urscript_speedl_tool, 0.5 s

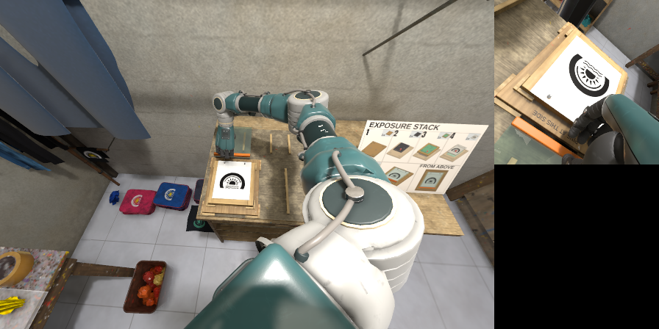R -71 652 492, 1 97 23, -6 23 -97, 21, tips 15 29 124, 21 65 125, 4 65 125, -13 66 122, -27 68 109. Base. Head -41 57. Camera 734, 0 84 54, 100 0 0

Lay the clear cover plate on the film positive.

speedl(in_tool([0.000, -0.003, 0.010, 0.00, 0.00, 0.00]), a=5)
rq_move(197)
set_thumb([0.000, 0.000, 0.000])
set_index([0.000, 0.000, 0.000])
set_middle([0.000, 0.000, 0.000])
set_ring([0.000, 0.000, 0.000])
set_little([0.000, 0.000, 0.000])
set_base([0.000, 0.000, 0.000])
set_head([0.00, 0.00])
